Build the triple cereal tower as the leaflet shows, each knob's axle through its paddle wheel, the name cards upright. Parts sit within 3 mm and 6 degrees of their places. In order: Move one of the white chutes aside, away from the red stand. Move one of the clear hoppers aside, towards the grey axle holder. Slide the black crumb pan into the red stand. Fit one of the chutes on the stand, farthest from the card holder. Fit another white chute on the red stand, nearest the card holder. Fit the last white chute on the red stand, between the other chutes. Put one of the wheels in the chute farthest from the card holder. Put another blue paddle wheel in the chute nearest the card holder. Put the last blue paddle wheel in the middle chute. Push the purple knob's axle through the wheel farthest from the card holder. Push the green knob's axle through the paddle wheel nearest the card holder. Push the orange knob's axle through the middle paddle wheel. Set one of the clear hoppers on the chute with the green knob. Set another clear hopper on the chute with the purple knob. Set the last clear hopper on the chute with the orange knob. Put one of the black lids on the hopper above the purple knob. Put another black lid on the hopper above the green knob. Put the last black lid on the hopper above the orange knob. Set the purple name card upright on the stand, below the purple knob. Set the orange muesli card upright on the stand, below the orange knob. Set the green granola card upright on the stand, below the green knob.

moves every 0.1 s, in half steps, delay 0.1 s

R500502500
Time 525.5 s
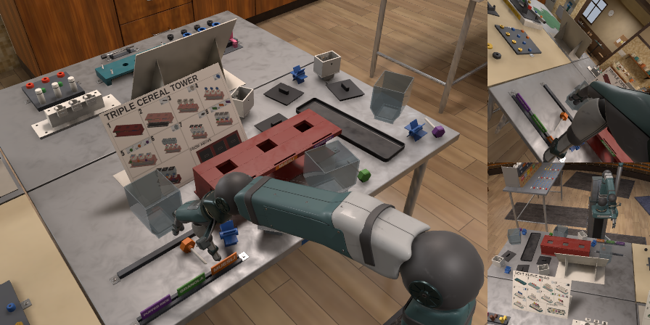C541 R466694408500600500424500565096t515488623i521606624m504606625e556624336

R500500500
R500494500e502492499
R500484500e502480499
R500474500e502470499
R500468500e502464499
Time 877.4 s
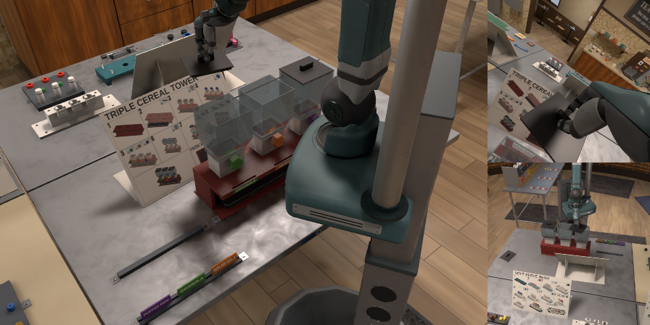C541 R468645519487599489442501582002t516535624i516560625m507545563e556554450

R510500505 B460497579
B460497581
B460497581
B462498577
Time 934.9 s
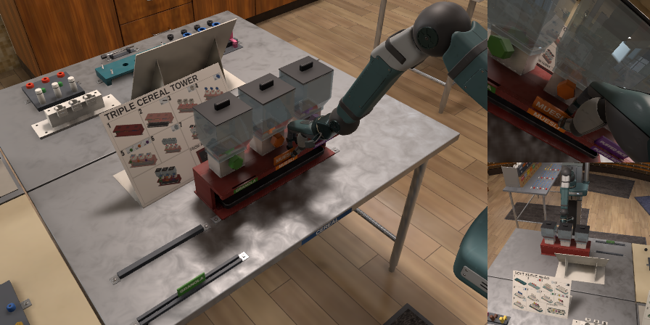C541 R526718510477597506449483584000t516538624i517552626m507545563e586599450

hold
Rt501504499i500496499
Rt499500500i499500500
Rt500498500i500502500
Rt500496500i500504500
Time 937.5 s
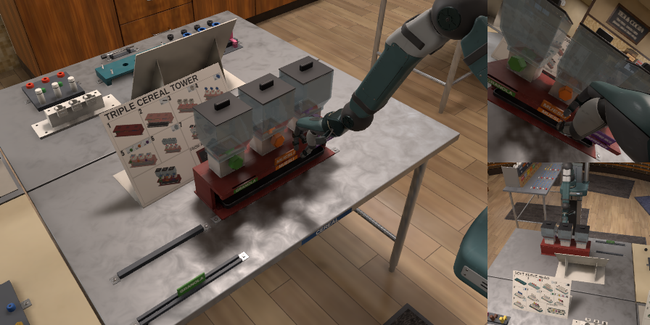C541 R529709497476597502448486584006t516532624i516562626m506543574e590587443

R421512406480492499500
R418512404480494499500
R416512405480494499500
R414512406480494499500
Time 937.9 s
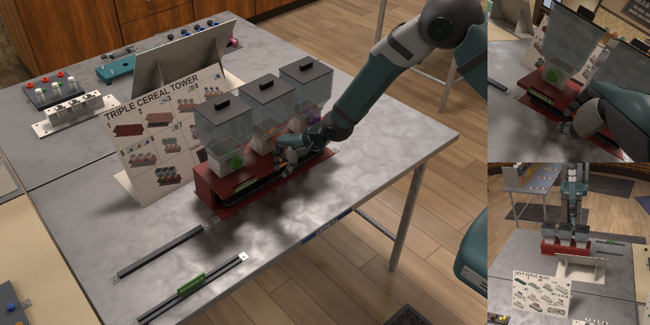C541 R514711479477597488444497583007t516531624i516562626m506543574e582588435

R414514406482496496500
R414514404481496494500
R412512407481496494500
R412512407483498494500
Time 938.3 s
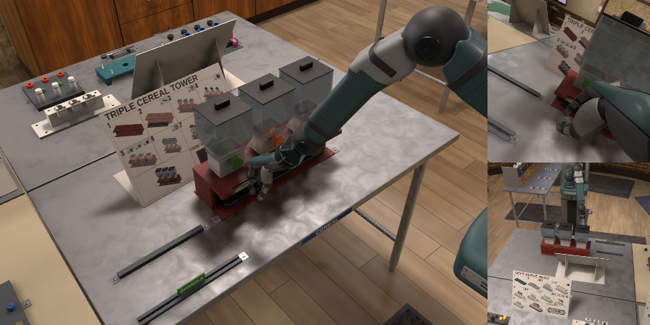C541 R497713459480594474441510580007t516531624i516562626m506543574e574592427

R412516407485498493500
R412516407485498493500
R413516408486500492500
R416516410486502492500
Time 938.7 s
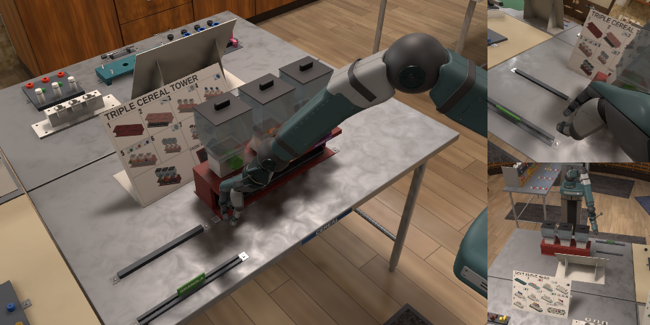C541 R479715440486592463441523577007t516531624i516562626m506543574e565600419

R423524419488502492500
R435532432491502493500
R459546458494502496500
R482552479
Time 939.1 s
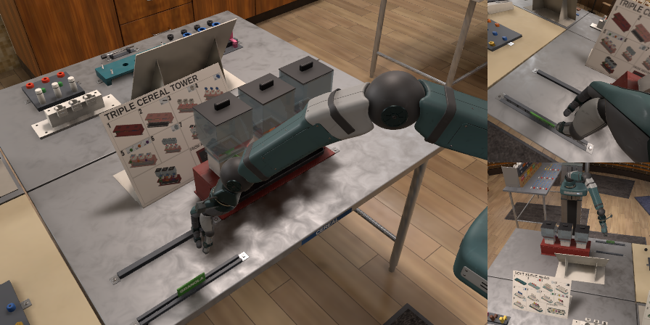C541 R464720424492589455443533575007t516531624i516562626m506543574e557613412

R495538493
hold
hold
R501502502500500500500
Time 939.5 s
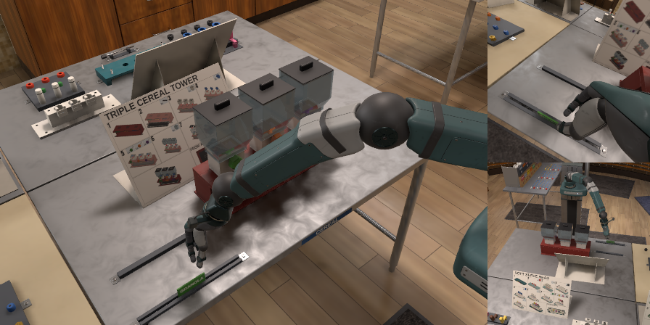C541 R461727421492588454444534575007t516531624i516562626m506543574e555621411

hold
hold
R503530501
R504558500
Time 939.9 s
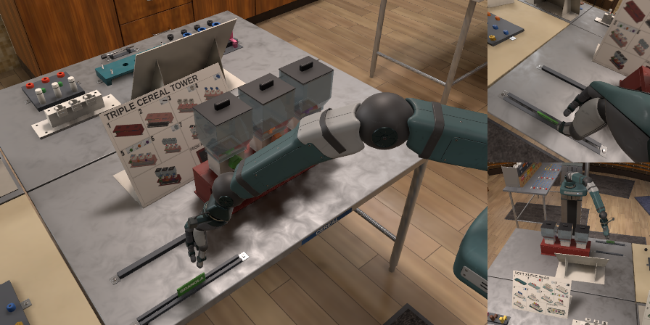C541 R461727421492588454444534575007t516531624i516562626m506543574e555621411

R504566500
R502552499
R504540499
R506532498
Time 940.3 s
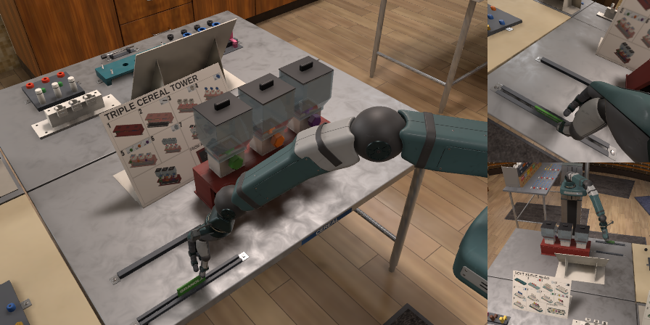C541 R462738421492588454444534575007t516531624i516562626m506543574e553629411

R502520499
hold
hold
hold
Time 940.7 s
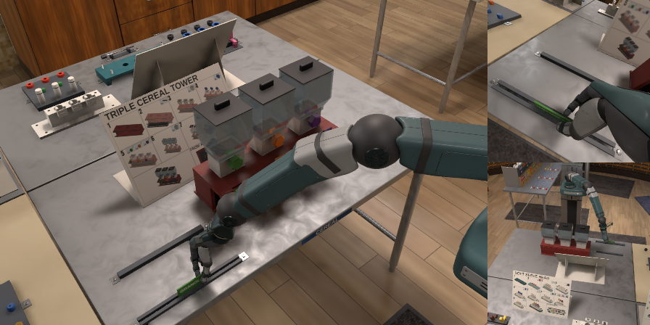C541 R463742421492588454444534575007t516531624i516562626m506543574e553632411

hold
Rt499505500i500495500
hold
Rt500505500i501494500
Rt500505500i500494500
Rt500504500i500494500
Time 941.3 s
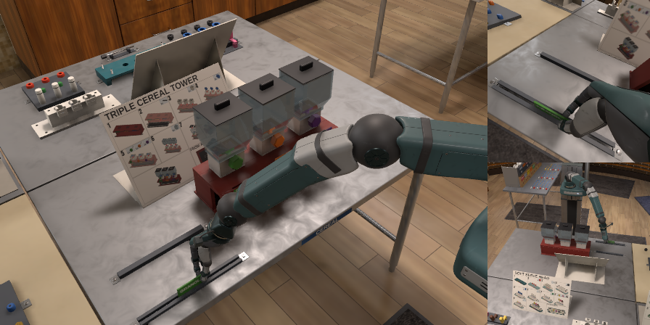C541 R463742421492588454444534575000t515536624i516557626m506543574e553632411

Rt500505500
Rt501503499i501495498
Rt501507497i502492497m500500497
R500500500t501508497i502491497
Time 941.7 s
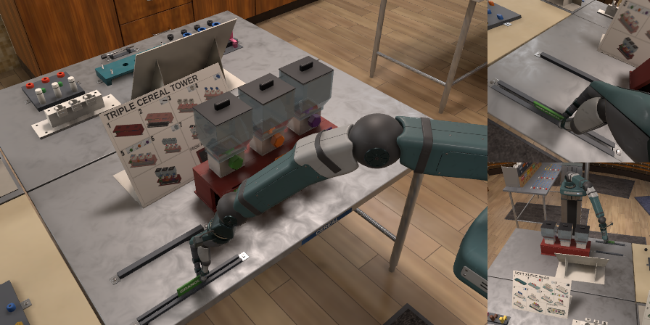C541 R463742421492588454444534575000t515538625i516554626m506543574e553632411

R500490500t500509497i501490497m500500497
R500480500m500500497
R499476498m500500497
R501478497t501508498m500500497
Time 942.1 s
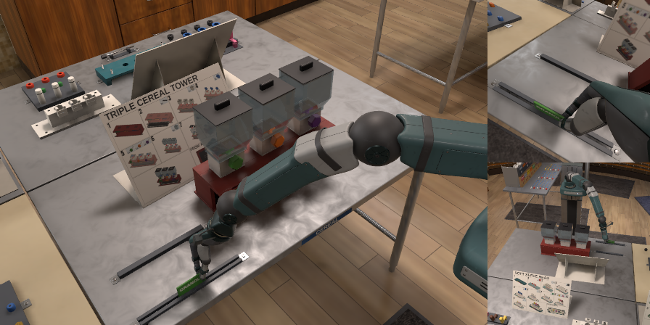C541 R462740421492588454444534575000t515538624i516554626m506544570e553630411

R500486500
Rm500500497
hold
Rm500500497
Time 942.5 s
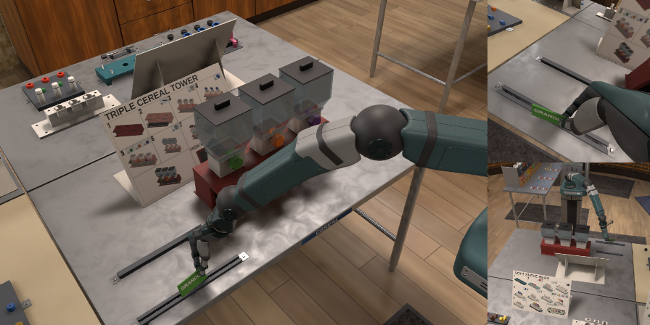C541 R463736421492588454444534575000t515539624i516553626m506544567e554627411

R503498503501498502500
R518484525504498505500m500501498
R535468555507500508500
R551452579509502514500
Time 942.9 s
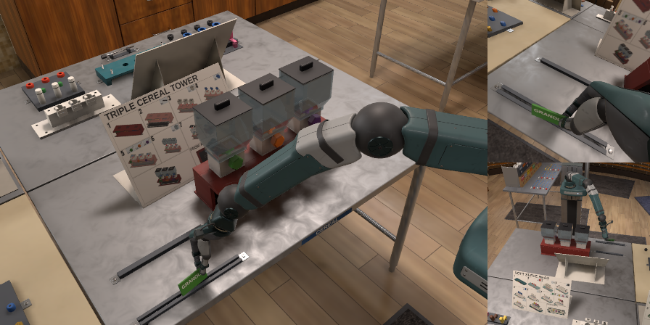C541 R464735423491589455443532575000t515539624i516553626m506544564e554625412

R560444593512502515500
R564440600514502514500
R563442601516502513500
R563442601517504513500
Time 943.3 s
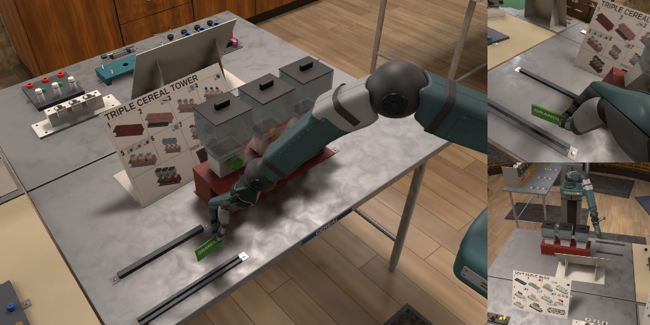C541 R475724441481591463441520579000t515539624i516553626m506545563e561608420

R561440603517504513500
R561442603519506510500
R560444604519506510500
R558448600521506509500
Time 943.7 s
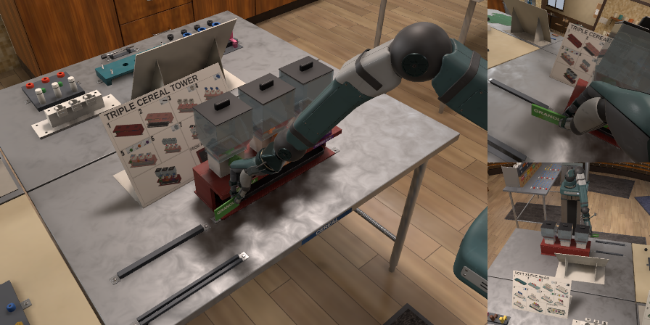C541 R487711462472593475443504582000t515539624i516553626m506545563e571596427

R552454594520506508500
R538482575515504505500
R521512558510504503500
R506536538
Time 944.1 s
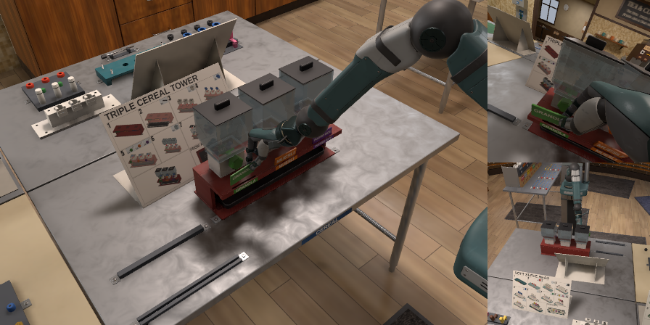C541 R497702480466593488446491584000t515539624i516553626m506545563e579590433

R498546524
R497534510
hold
R501502502501500502500
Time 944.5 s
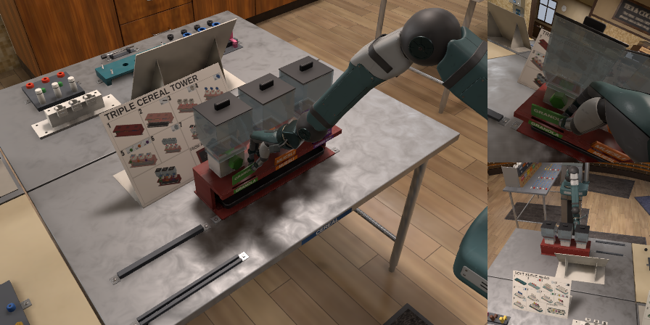C541 R497710486465593491447489584000t515539624i516553626m506545563e577596437

hold
R500502500500500500500
R500504500
R501506502
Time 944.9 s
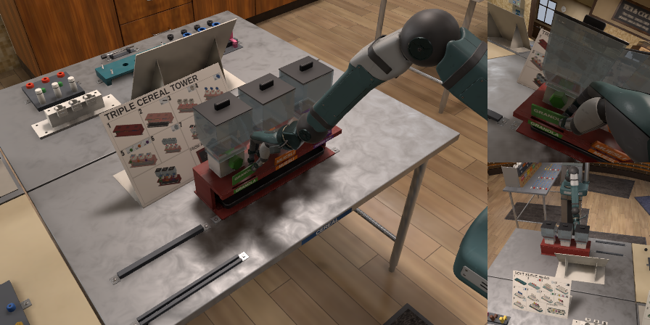C541 R497710486465593491447488584000t515539624i516553626m506545563e577596437

R501510504499502503500
R500516504
R500518504
R501516502
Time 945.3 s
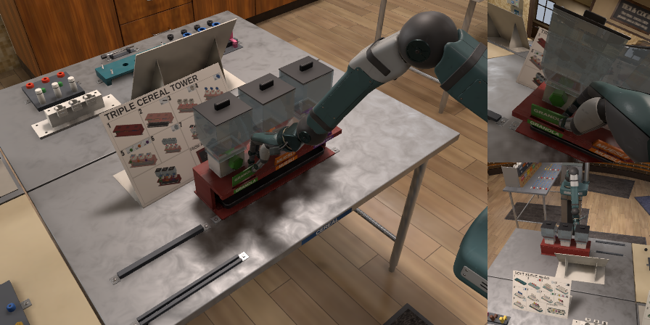C541 R497712487464593491448488585000t515539624i516553626m506545563e576598438

R502512499
R501508497
R501506497
R501506497
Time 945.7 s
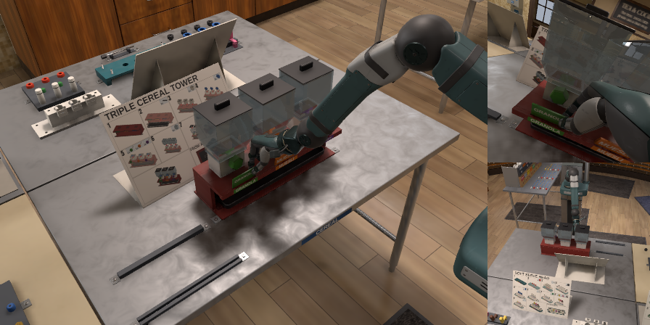C541 R497714487464593491448488585000t515539624i516553626m506545563e575599438

R499506498
R497508497
R497508497
R498510501
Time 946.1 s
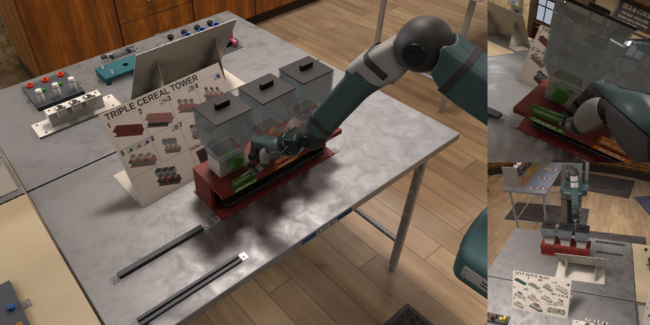C541 R497715486464593491448488585000t515539624i516553626m506545563e575600438

R500512504t503507498
R500514506
R498514507500502500500
R500508506
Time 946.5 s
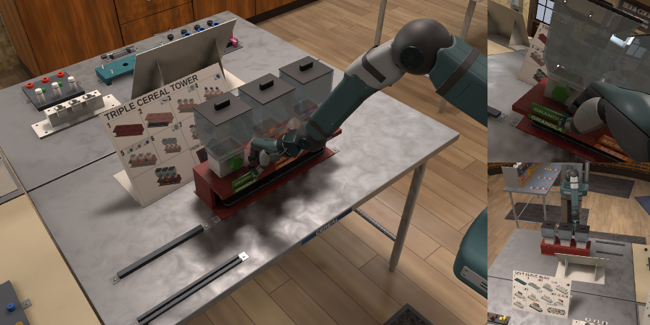C541 R497717487464593491448488585000t516539624i516553626m506545563e575601439

hold
hold
hold
Rt500504499i501495499
Rt499500500i500499500
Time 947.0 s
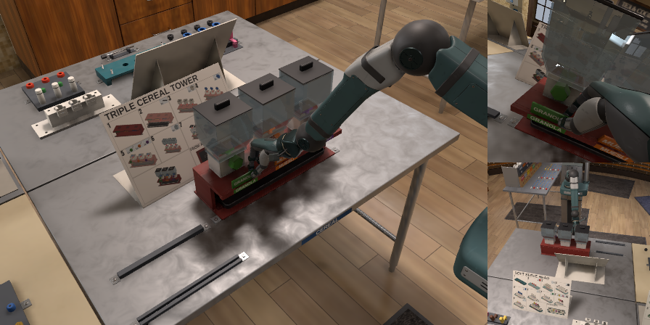C541 R497717487464593491449488585000t516539624i516553626m506545563e574602439

Rt500498500i500502500
Rt500496500i499504500
Rt500493500i498512500m500499503
Rt499493500i498514500m500500506
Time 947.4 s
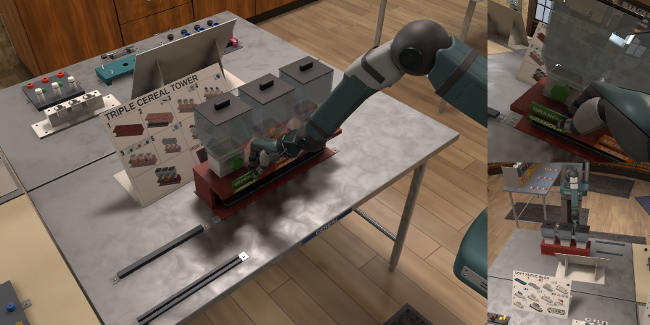C541 R497717488464593491449488585000t516536625i516554626m506545563e574602439

Rt500497500i500506498m500499507
Rt500501500i500500499m500500503
R500494500i500497500m500500502
R504482500i500498500m500500502
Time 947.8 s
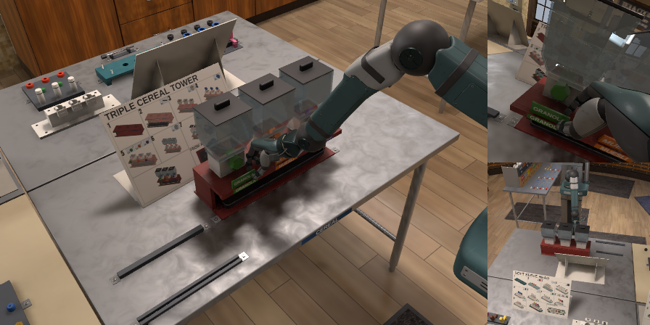C541 R497717488464593491449488585006t516532625i515563625m506544570e574602439

R512472493
R519468482m500500502
R526470471500498500500m500500502
R529470464m500500502
